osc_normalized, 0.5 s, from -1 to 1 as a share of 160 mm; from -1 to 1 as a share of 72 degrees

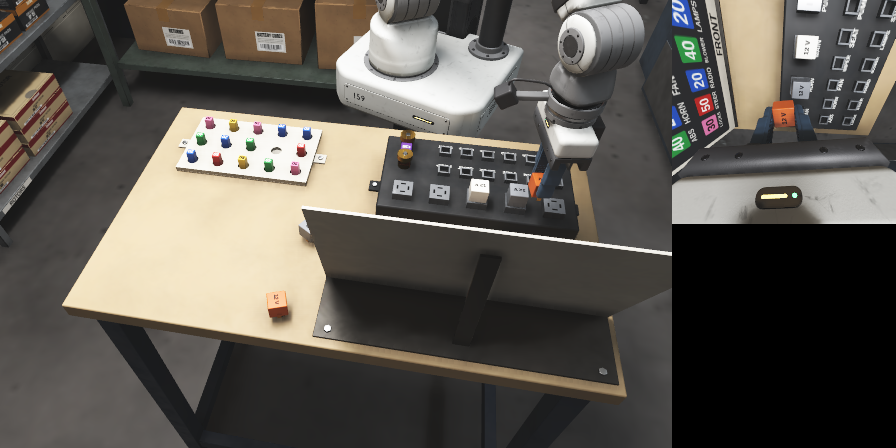R 389 393 137, 1 0 -100, -87 -50 0, 27. Base. Camera 1002 433 679, -54 -36 -76, -53 85 -2

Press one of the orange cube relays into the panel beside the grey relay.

[-0.180, 0.129, -0.221, 0.000, 0.000, -0.088, 1.00, 0.000, 0.000, 0.000]
